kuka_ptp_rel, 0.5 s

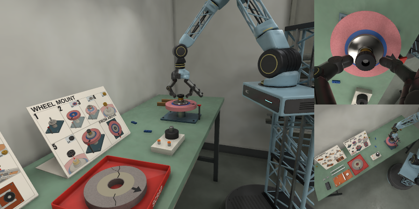R joints 69 30 47 126 -37 39 -163, 501 -257 147, 0 -1 -100, -97 23 0, 56, tips 0 -41 164, 30 125 157, 0 39 166, -30 125 157. Torso joints 556. Camera 636 943 439, 2 -96 -27, -100 0 -6

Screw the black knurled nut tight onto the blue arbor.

PTP_REL {A1 2.47, A2 1.42, A3 3.22, A4 0.00, A5 -2.88, A6 1.24, A7 3.87}
GRIP(33.1)
SET_thumb({thumb_x 0.0, thumb_y 12.8, thumb_z -6.7})
SET_middle({middle_x 0.0, middle_y -14.0, middle_z -6.6})
